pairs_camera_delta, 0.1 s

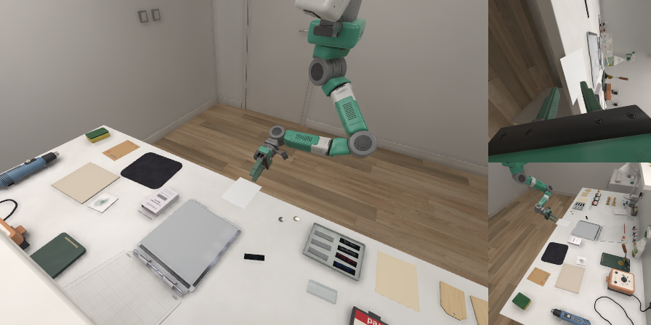R 41 57 961, -50 80 -33, -21 -48 -85, 41. Base. Camera 1422, 2 -77 -64

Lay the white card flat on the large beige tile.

position x=-11 y=+17 z=-7 rotation rx=-1.8 ry=-0.6 rz=+0.6 | base forward=+0 left=+0 turn_left=+0.0
